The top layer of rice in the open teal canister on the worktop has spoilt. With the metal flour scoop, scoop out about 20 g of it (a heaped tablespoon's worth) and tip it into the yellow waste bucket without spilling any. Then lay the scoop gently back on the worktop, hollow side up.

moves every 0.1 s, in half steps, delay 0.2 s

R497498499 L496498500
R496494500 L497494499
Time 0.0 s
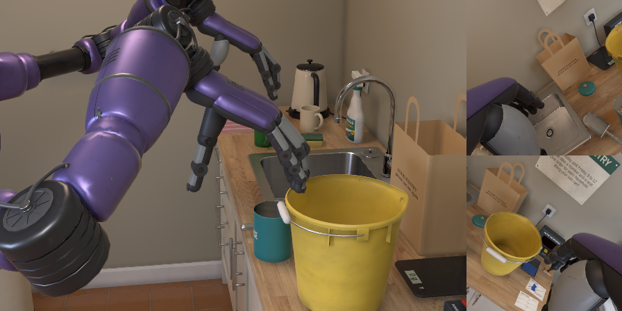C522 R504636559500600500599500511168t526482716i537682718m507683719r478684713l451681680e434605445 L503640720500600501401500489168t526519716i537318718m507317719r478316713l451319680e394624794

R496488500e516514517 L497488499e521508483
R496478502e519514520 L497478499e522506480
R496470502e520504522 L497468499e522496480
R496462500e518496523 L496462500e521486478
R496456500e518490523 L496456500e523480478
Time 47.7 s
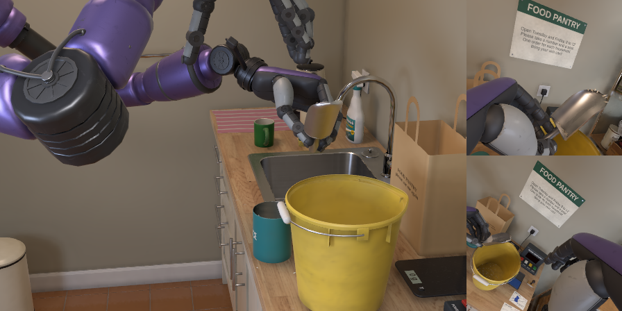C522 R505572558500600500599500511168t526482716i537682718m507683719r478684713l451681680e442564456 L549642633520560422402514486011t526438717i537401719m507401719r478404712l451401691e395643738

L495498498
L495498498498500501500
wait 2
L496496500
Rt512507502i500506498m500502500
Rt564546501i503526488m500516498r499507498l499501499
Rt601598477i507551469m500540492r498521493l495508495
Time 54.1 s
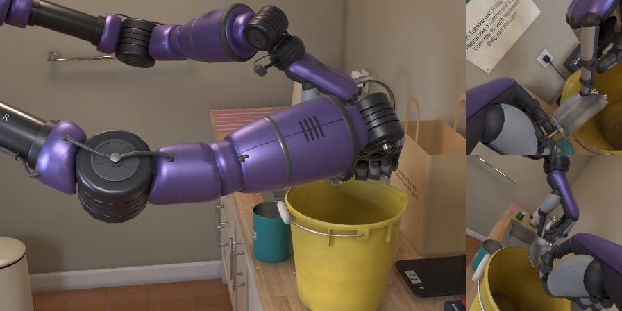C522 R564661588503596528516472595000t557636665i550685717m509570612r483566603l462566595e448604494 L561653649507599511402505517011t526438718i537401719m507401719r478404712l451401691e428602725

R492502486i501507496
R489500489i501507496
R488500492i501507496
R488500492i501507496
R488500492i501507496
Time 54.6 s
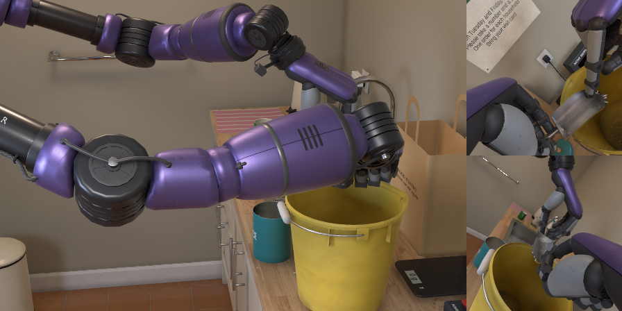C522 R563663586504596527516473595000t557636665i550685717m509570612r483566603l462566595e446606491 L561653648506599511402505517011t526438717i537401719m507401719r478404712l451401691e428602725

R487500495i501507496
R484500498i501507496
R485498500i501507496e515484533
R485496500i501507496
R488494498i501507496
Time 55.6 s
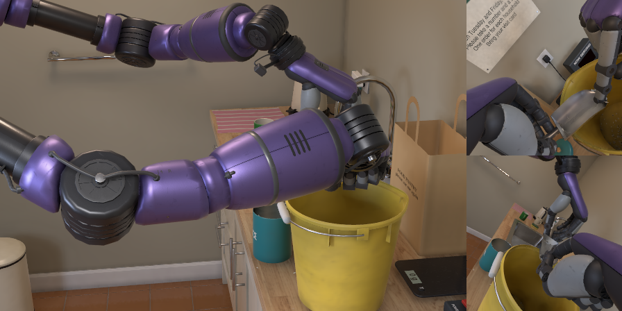C522 R557664586505596527516473595000t557636665i550685717m509570612r483566603l462566595e442609484 L561653648506599511402504517011t526438718i537401719m507401719r478404712l451401691e428602725

R490494506i501507496
R491494510i501507496
R493494509i501508496
Ri501509495
Ri501510494
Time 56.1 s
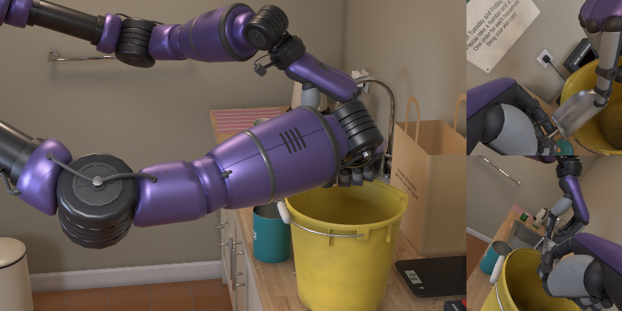C522 R555663588505596527516473595000t557636665i550685717m509570612r483566603l462566595e442610483 L561653648506599511402505517011t526438718i537401719m507401719r478404712l451401691e428602725

Ri501508495
hold
Ri500500499
hold
hold
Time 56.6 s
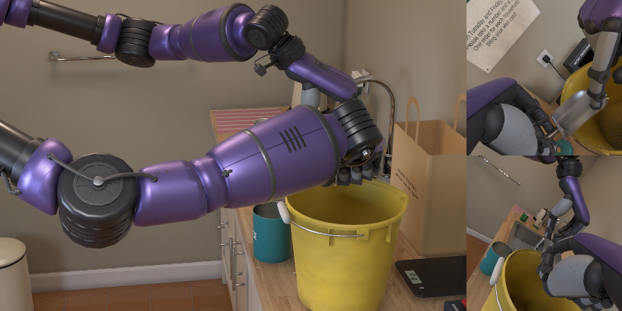C522 R555663588504596527516473595000t557636665i551693712m509570612r483566603l462566595e442610483 L561653648507599511402505517011t526438717i537401719m507401719r478404712l451401691e428602725

Lt499468488i499518493r501504498
hold
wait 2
R498500494
R500502489
R503504486
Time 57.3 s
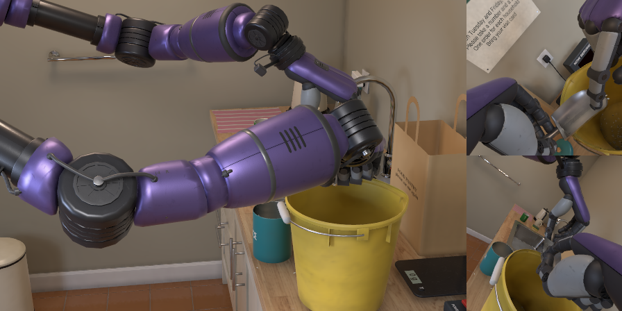C522 R555663588504596527516473595000t557636665i551693712m509570612r483566603l462566595e442610483 L561653648507599511402505517011t527438717i538401719m507401719r479403712l451401691e428602725

R503502486
R504502490
R507500491
R508500493
R509500494
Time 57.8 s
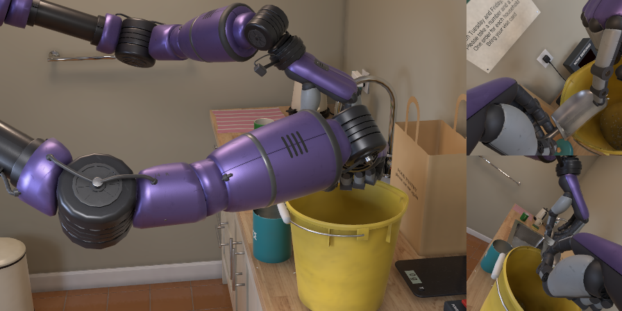C522 R556664585504596527516472595000t557636665i551693712m509570612r483566603l462566595e442610483 L561653648507599511402505517011t527438717i538401719m507401719r479403712l451401691e428602725

R507500497
R509498496
R510496498
R509496501
R509494501
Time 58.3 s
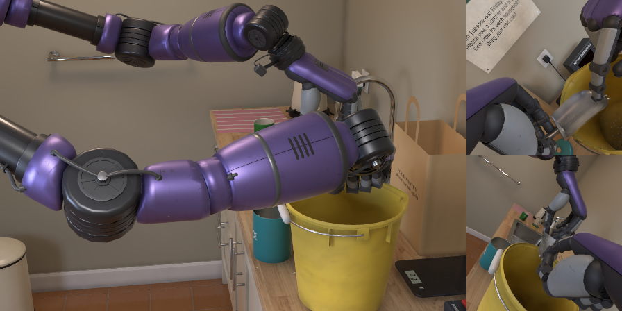C522 R559665584504596527516472595000t557636665i551693712m509570612r483566603l462566595e443609486 L561653648507599511402505517011t527438717i538401719m507401719r479403712l451401691e428602725

R509494501
R509492501
R508494503
R507492506
R505490507
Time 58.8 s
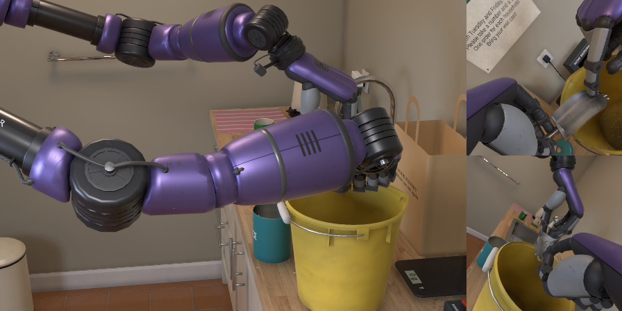C522 R563665584504596527516472595000t557636665i551693712m509570612r483566603l462566595e445606490 L561653648507599511402505517011t527438717i538401719m507401719r479403712l451401691e428602725

R503490507
R500488511 Lt499467488r500503499
R499484509
R500478506
R499474503
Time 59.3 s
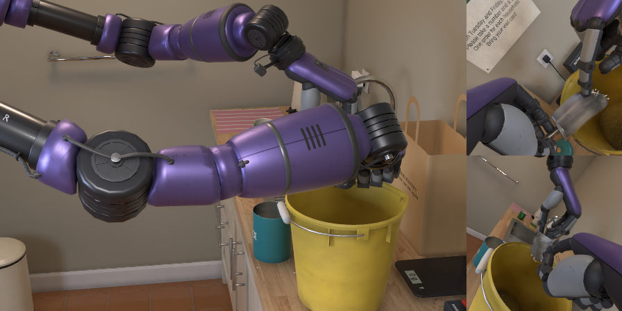C522 R565663586504596527516472595000t557636665i551693712m509570612r483566603l462566595e447604493 L561653648507599511402505517011t527438717i538401719m507400719r479403712l451401691e428602725

R498472501
R497478499
hold
R497498499
hold
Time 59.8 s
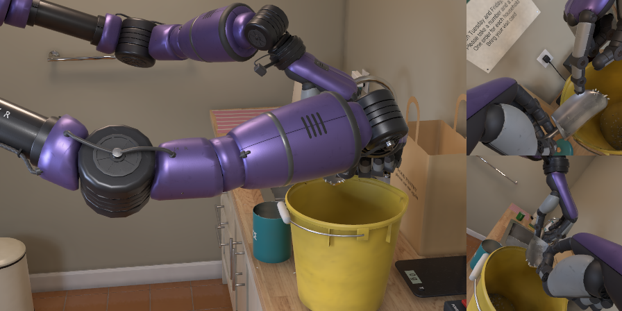C522 R565658588504596527516473595000t557636665i551693712m509570612r483566603l462566595e448602493 L561653648507599511402505517011t527438717i538401719m507400719r478403713l451401691e428602725

R497498499
R493506494502500499500
R491518489
R490524487
R493522488
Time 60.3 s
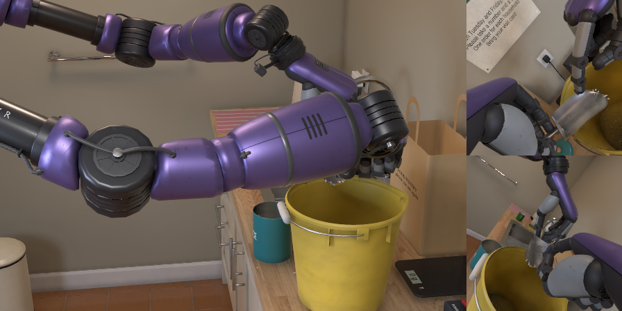C522 R565659587504596527516472595000t557636665i551693712m509570612r483566603l462566595e447604493 L561653648506599511402505517011t527438717i538401719m507400719r478403713l451401691e428602725

R491518489e517482541
R491512489
R491502489
R487500488
R485500491
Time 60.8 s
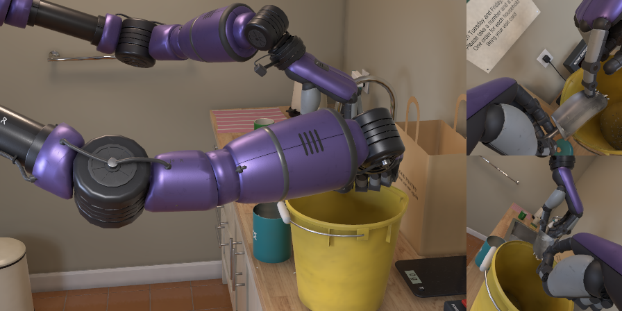C522 R563665584505596528516472595000t557636665i551693712m509570612r483566603l462566595e445606490 L561653648506599511402505517011t527438717i538401719m507400719r478403713l451401691e428602725

R485500495
R486500497
R486500497
R486496497
R485496500
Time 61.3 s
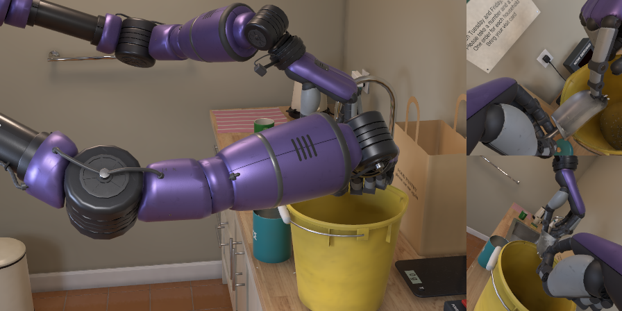C522 R560666583505596528516472595000t557636665i551693712m509570612r483566603l462566595e443608486 L561653648506599511402504517011t527438717i538401719m507400719r478403713l451401691e428602725

R484496502
R484496504
R486494503
R488492503
R491486504
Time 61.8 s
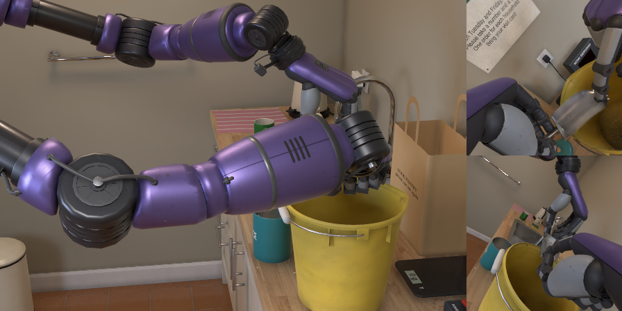C522 R557666584505596528516472595000t557636665i551693712m509570612r483566603l462566595e441610483 L561653648506599511402504517011t527438717i538401719m507400719r478403713l451401691e428602725

R493482503
R494474502
R496468500
R493458499500504500500
R488446496498510501500
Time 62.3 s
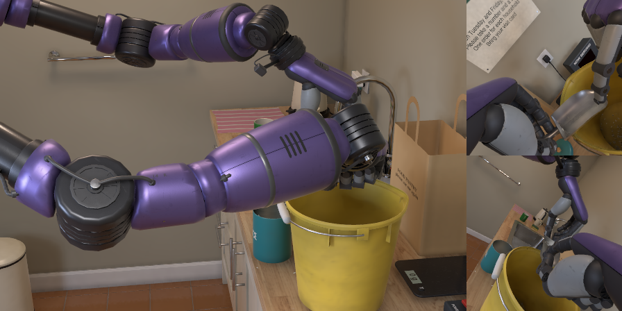C522 R555662585505596528516472595000t557636665i551693712m509570612r483566603l462566595e441610481 L561653648506599511402505517011t527438717i538401719m507400719r478403713l451401691e428602725

R482426492496514502500e511468491
R478408488496518502500e510462481
R472402483499518503500e506464478
R466404481499518503500
R462408475497518503500
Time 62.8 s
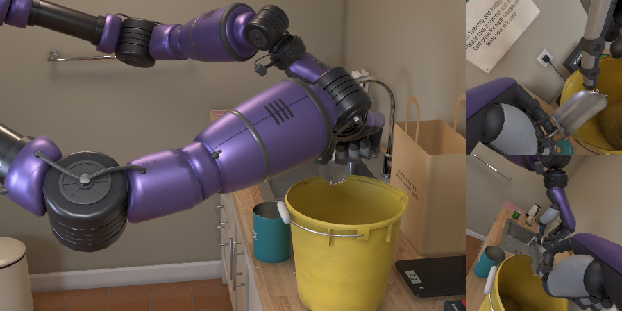C522 R551643583508597524529475592000t557636665i551693712m509570612r483566603l462566595e439603468 L561653648506599511402504517011t527438717i538401719m507400719r478403713l451401691e428602725

R457410470498518505500
R453414465498518505500
R449420460498518505500
R445424455498518505500 Lt500467487i498518493r501505498
R442428453496516506500e492462471
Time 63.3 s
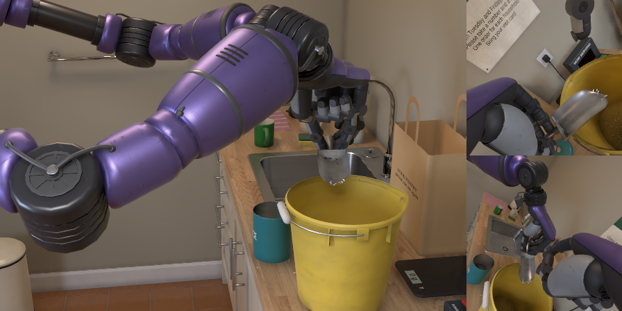C522 R541619575511598519548478585000t557636665i551693712m509570612r483566603l462566595e433594452 L561653648506599511402504517011t527438717i538401719m507400719r478403713l451401691e428602725

R440436449496516506500
R438440448496516506500
R436444444496516506500
R435448440494514507500
R435454440495514509500
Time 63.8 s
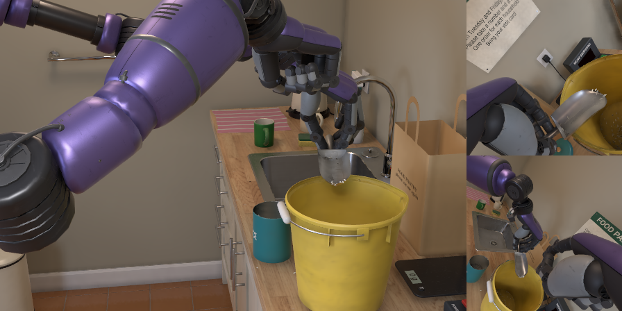C522 R525601562513598515563480575000t557636665i551693712m509570612r483566603l462566595e423584436 L561653648506599511402504517011t527438717i537400719m507400719r479403712l451401691e428602725

R438462443495512509500
R449472454495510509500
R464480465496506506500
R482490482496502506500
hold
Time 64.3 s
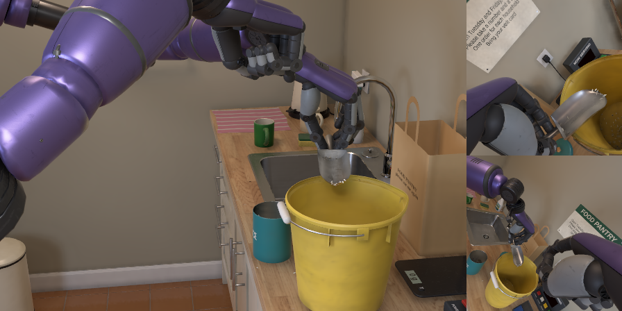C522 R510591548513598512573482566000t557636665i551693712m509570612r483566603l462566595e414578426 L561653648506599511402504517011t527438717i537400719m507400719r479403712l451401691e428602725

R500500500
hold
hold
hold
R495496498
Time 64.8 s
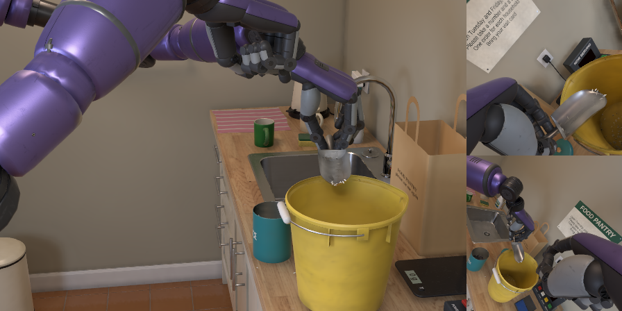C522 R508590546511599510574485565000t557636665i551693712m509570612r483566603l462566595e413577425 L561653649506599511402505517011t527438717i537400719m507400719r479403712l451401691e428602725

R495498498
hold
R496498500
hold
hold
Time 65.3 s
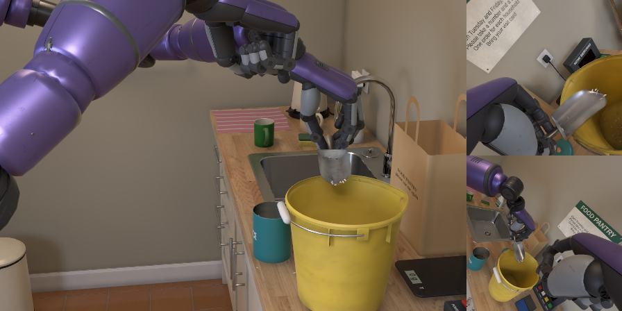C522 R508590545511599510574486565000t557636665i551693712m509570612r483566603l462566595e413577425 L561653648506599511402505517011t527438717i537400719m507400719r479403712l451401691e428602725

L493498499492500497500
L488498498483498494500
L485502500474496494500
L485504500467494492500
L483506494464494491500e467550524
L482508488463494489500e464552519
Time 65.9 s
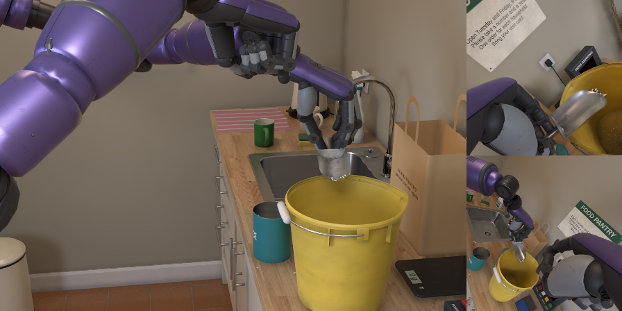C522 R507590546510599510574486566000t557636665i551693712m509570612r483566603l462566595e413577425 L559653647511599497402511514011t527438717i537400719m507400719r479403712l451401691e421611733

L482506482463492489500e464556508
L480508478462490492500
L481508475464490491500
L482508471464490491500
L482506466466490490500
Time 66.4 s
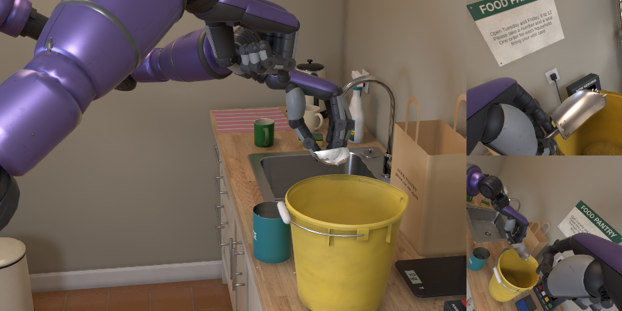C522 R507590545510599510574486566000t557636665i551693712m509570612r483566603l462566595e413577425 L556655641521592467403523502011t527438717i537400719m507400719r479403712l451401691e410625739

L482506462467488488500
L482498462478486483500
L483490468492482480500
L488478481509484479500
L493478492525488481500
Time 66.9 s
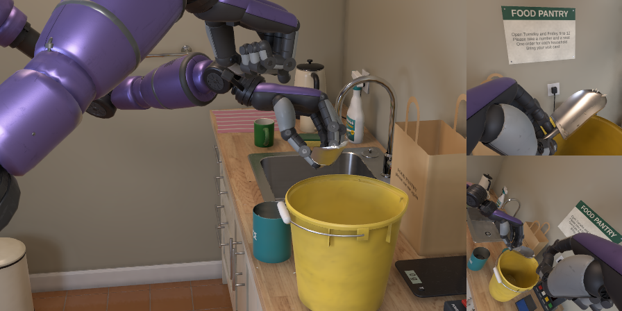C522 R508590546510599510574486566000t557636665i551693712m509570612r483566603l462566595e413577425 L553655632535576445407532484011t527438717i537400719m507400719r479403712l451401691e396644734

L497474497531490481500
L499476498533492480500
L498476496533494480500t500468488r500504499e519490477
L498476494531494481500e518490480
L497476493530496479500e515494479
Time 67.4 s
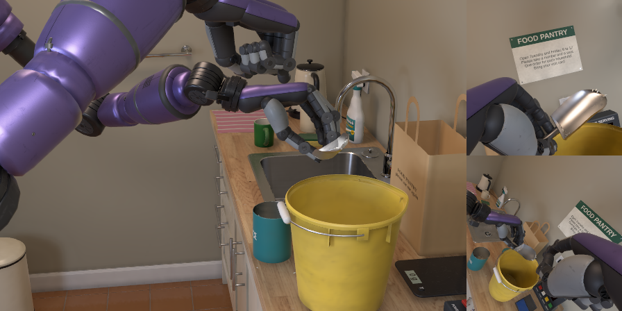C522 R507590546510599510574486566000t557636665i551693712m509570612r483566603l462566595e413577425 L554648632558575469419556483011t527438717i537400719m507400719r479403712l451401691e391652723

L497478493530498477500e512496482
L498478490527498476500
L496480491527498476500
L495482487526498474500
L495482489525498472500
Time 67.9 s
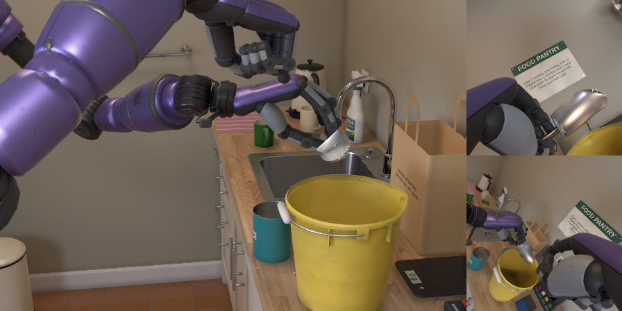C522 R507590545510599510574486565000t557636665i551693712m509570612r483566603l462566595e413577425 L555642632573568491432573497011t526438717i537401719m507400719r478403713l451401691e390654719

L493484488523498471500e501504480
L491486489523496471500e501504480
L489490489520496470500e500504478
L488492487519498468500e506500483
L488492487519496468500e514492486
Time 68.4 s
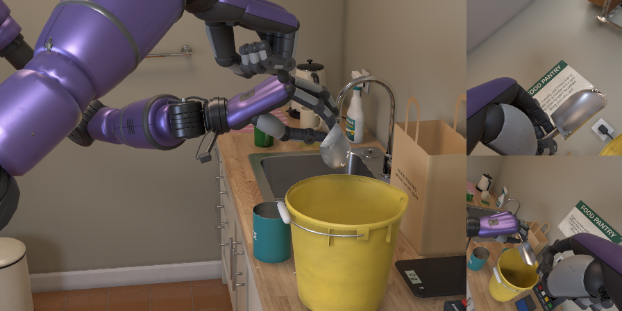C522 R507590546510599510574486565000t557636665i551693712m509570612r483566603l462566595e413577425 L555636630588546508453587515011t526438717i537401719m507400719r478403713l451401691e387657716

L489496489518494469500
L489496489518494469500
L487498490516494470500r501505498
L486496493515492468500
L486498493513492469500
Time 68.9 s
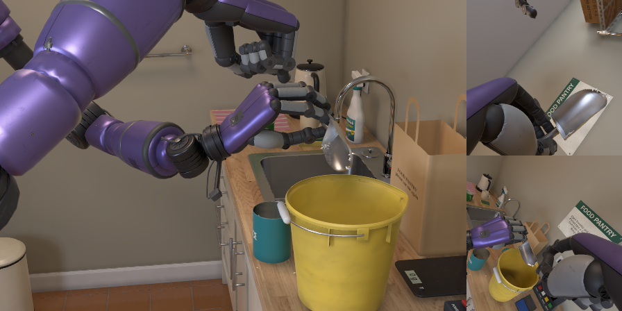C522 R507590545511599510574486565000t557636665i551693712m509570612r483566603l462566595e413577425 L552633628598511519484594531011t526438717i537401719m507400719r478403713l451401691e388657713

L488500492513492469500
L489498494513490469500
L489498494514488471500
L490498491515488472500
L492498490517488474500
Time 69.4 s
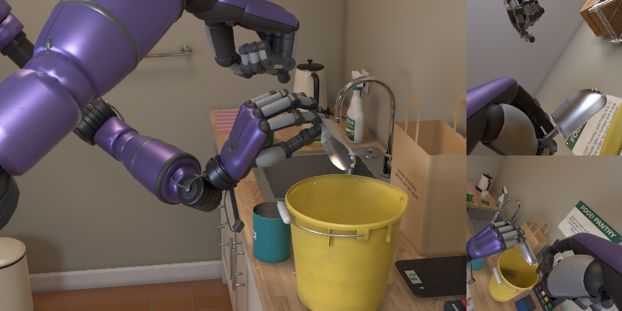C522 R507590545511599510574486565000t557636665i551693712m509570612r483566603l462566595e413577425 L548631626594478525510591541011t526438717i537401719m507400719r478403713l451401691e394653707

L493496492516490476500e551452423
L494494496512492482500e545454430
L496490500509492490500
L494488502505494496500
L494490502
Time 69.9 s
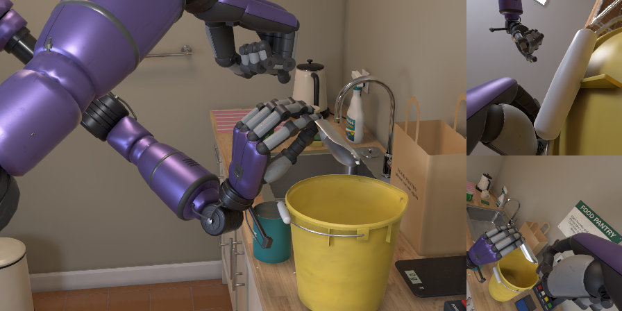C522 R508590545511599510574486565000t557636665i551693712m509570612r483566603l462566595e413577425 L545630624582449527531578555011t526438717i537401719m507400719r478403713l451401691e405644693

hold
hold
hold
L496496502
L497496503
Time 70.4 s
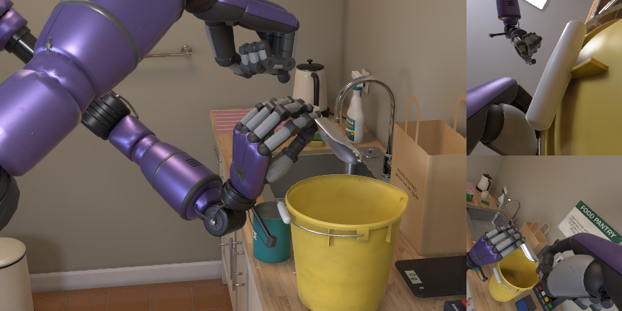C522 R507590546511599510574486565000t557636665i551693712m509570612r483566603l462566595e413577425 L545629624580447528530576558011t526438717i537401719m507400719r478403713l451401691e405643692

hold
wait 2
L496496502
hold
L495498504496500502500
L492502512489500505500e513482464
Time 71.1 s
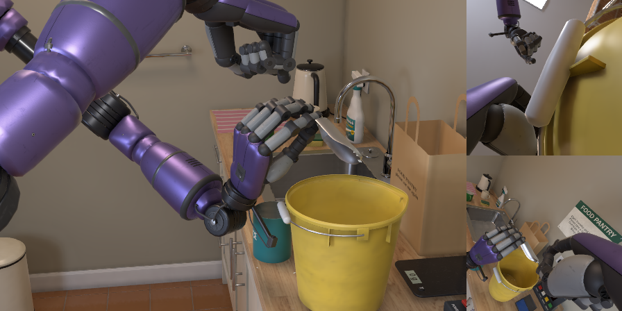C522 R507590545511599510574486565000t557636665i551693712m509570612r483566603l462566595e413577425 L545629624580447527530576558011t526438717i537401719m507400719r478403713l451401691e405643692

L490510523481502508500e511484474
L490514534475502512500e503494481
L490520539470502517500e495502487
L488524539469504515500e489508489
L488522539469504515500
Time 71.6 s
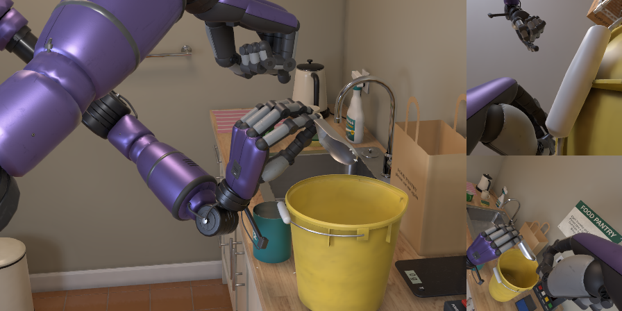C522 R508590545510599510574486565000t557636665i551693712m509570612r483566603l462566595e413577425 L544633630585460534524587544011t526438717i537401719m507400719r478403713l451401691e405644696

L490524539470506517500
L490522539470506517500
L491522541470506517500
L492520538471508514500
L494520539472510516500
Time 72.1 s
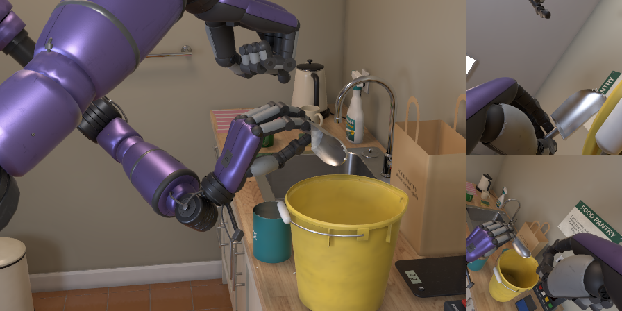C522 R507590546510599510574486566000t557636665i551693712m509570612r483566603l462566595e413577425 L543642642592488536507599515011t526438717i537401719m507400719r478403713l451401691e397651706

L494520539473512518500
L495520541474512517500
L493522542474510517500
L492526544475508519500e474510526
L491528547477508522500e470512527
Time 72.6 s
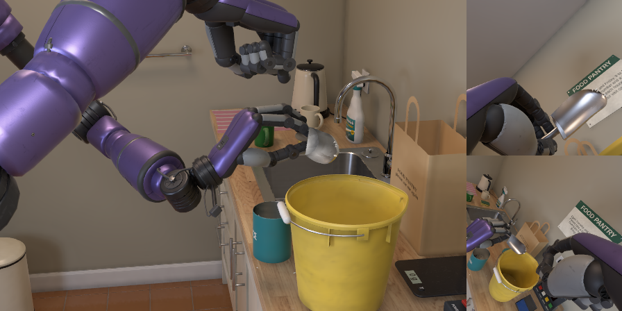C522 R507590546510599510574486566000t557636665i551693712m509570612r483566603l462566595e413577425 L543651652596516525486598489011t526438717i537401719m507400719r478403713l451401691e387656720

L489532552478506524500e474508532
L487534559480500525500e480504530
L483538565485494526500e485502521
L480542562487488527500e490502508
L479542560492482527500
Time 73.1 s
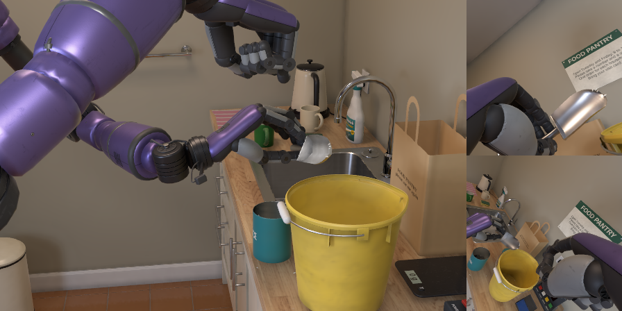C522 R507590546510599510574486566000t557636665i551693712m509570612r483566603l462566595e413577425 L541662665588545513461587469011t526438717i537401719m507400719r478403713l451401691e376660733

L477540555498476527500
L478538548500472526500
L480536541501470523500
L483536537499470524500e539496443
L487536536497470525500e553484450
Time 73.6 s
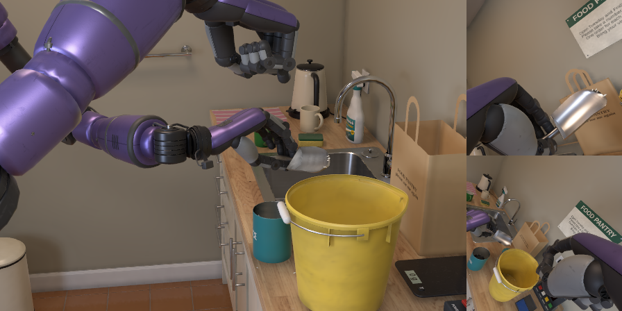C522 R507590546511599510574486565000t557636665i551693712m509570612r483566603l462566595e413577425 L534677683568569525446570453011t526438717i537401719m507400719r478403713l451401691e372663730

L489534537497470525500e556482447
L491532532495472526500e554484437
L492534529493472525500e553482433
L494532526490470523500
L495532526489472522500
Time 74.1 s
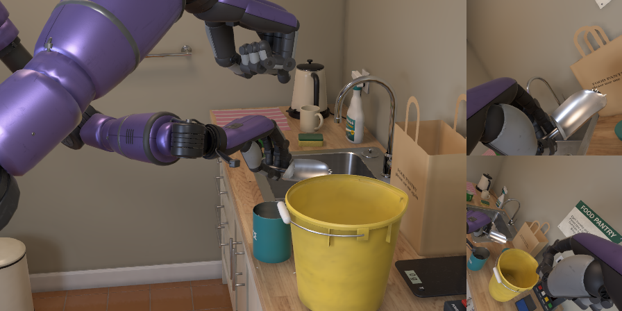C522 R507590546511599510574486565000t557636665i551693712m509570612r483566603l462566595e413577425 L530689693542584535446554435011t526438717i537400719m507400719r478403713l451401691e381661719

L496532523489472520500
L496532523486472519500
L498530520486472519500
L498532520485472517500
L497532519484472513500
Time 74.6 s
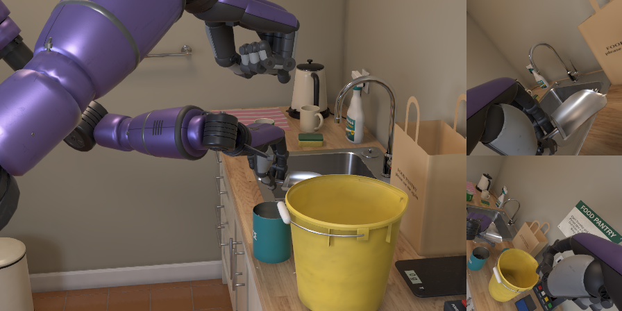C522 R507590545511599510574486565000t557636665i551693712m509570612r483566603l462566595e413577425 L528700700517593532456536417011t527438717i537400719m507400719r478403713l451401691e389657707

L496532517481474512500e566444471
L492532512480474510500e569436494
L487530510480474508500e562438503
L475532502474476506500e540460497
L455530486470480501500e506496493
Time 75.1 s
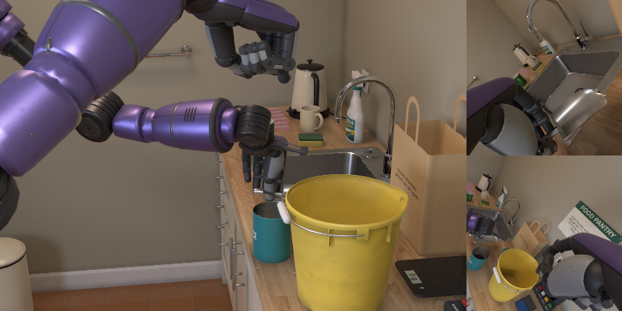C522 R508590545511599510574486565000t557636665i551693712m509570612r483566603l462566595e413577425 L526711703497599516477515404011t527438717i537400719m507400719r478403713l451401691e401647699

L441534472473484498500e482518492
L445536471481488497500
L460536477487492499500
L481534484
L494530491499500503500
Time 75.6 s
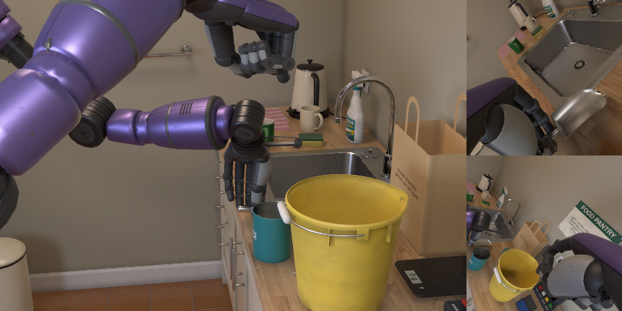C522 R507590546510599510574486566000t557636665i551693712m509570612r483566603l462566595e413577425 L514721696497600491494491401011t527438717i537400719m507400719r478403713l451401691e395652702

L498522496
L498514501
hold
Lm501509496r500506497
hold
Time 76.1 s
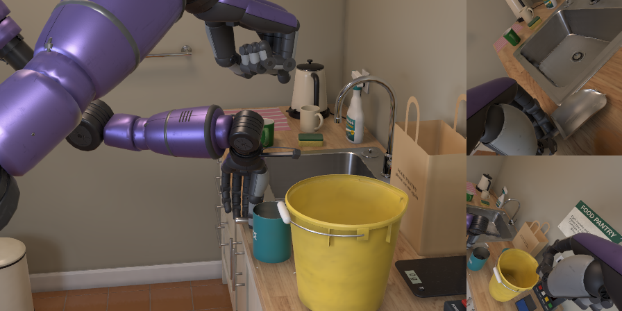C522 R507590545511599510574486565000t557636665i551693712m509570612r483566603l462566595e413577425 L513728694495599490495489401011t527438717i537400719m507400719r478403713l451401691e393654700

hold
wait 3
L497498499t500482494i500510496m500505498r501502499
Lt500498500i500501500m500501500r500501500
Lt500501500i500499500m500499500r500499500l500498500
Lt500502500i500497500m500497500r500497500l500497500
